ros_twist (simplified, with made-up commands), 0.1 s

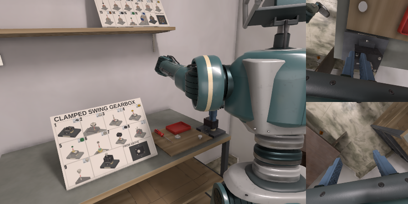R 392 -230 178, -1 0 -100, -2 100 0, 70. L 440 74 102, 1 0 -100, 85 53 1, 12. Base. Camera -549 346 530, 95 6 -30, 5 -100 -6

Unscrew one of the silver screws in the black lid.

right_twist: {linear: {x: 0.000, y: 0.000, z: 0.000}, angular: {x: 0.00, y: 0.00, z: 0.00}}
right_gripper: {position: 0.070}
left_twist: {linear: {x: 0.000, y: 0.000, z: -0.010}, angular: {x: 0.00, y: 0.00, z: -0.44}}
left_gripper: {position: 0.012}
cmd_vel: {linear: {x: 0.000, y: 0.000}, angular: {z: 0.00}}
